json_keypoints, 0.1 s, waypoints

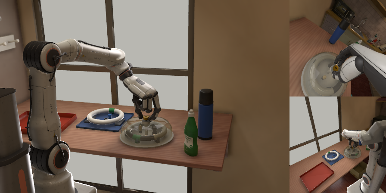R 514 -168 872, 0 0 -100, 3 -100 0, 31, tips 21 40 177, 34 93 178, 9 92 178, -14 57 94, -30 56 84. Base. Camera -749 -806 1433, 85 43 -31, 44 -90 -3
{"arm": {"points": [514.1, -167.9, 992.3, 513.1, -142.2, 872.3, 514.6, -193.6, 872.3], "thumb": [21.5, 39.9, 176.8], "index": [33.7, 92.7, 177.7], "middle": [8.7, 92.5, 178.0], "ring": [-14.0, 56.8, 93.7], "little": [-30.1, 55.7, 84.2]}, "base": [0.0, 0.0, 0.000]}

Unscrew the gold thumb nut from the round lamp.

{"arm": {"points": [516.8, -166.8, 990.3, 533.4, -148.3, 870.1, 497.9, -185.8, 870.5], "thumb": [21.7, 39.1, 176.7], "index": [34.2, 93.1, 178.1], "middle": [8.7, 92.4, 178.0], "ring": [-14.1, 56.7, 93.7], "little": [-29.6, 55.7, 84.3]}, "base": [-0.4, -0.9, 0.000]}
